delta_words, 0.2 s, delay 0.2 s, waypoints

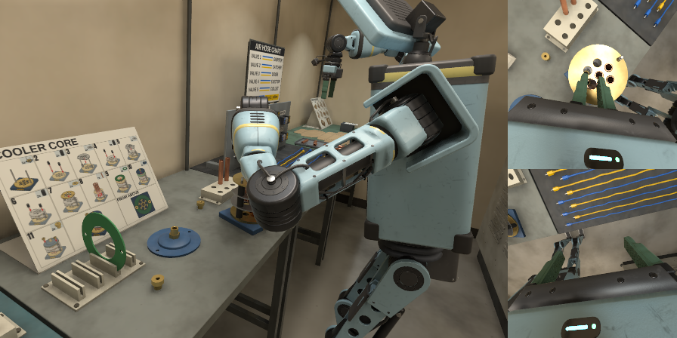R 329 88 1330, 0 100 0, 46 0 89, 110. L 14 284 893, 2 86 51, 100 0 -5, 18. Base. Camera 493, 3 32 95, 100 -9 0

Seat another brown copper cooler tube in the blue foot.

R up 1 tipaway 0 L right 1 down 44 tipnear 1 close 9 B500500500
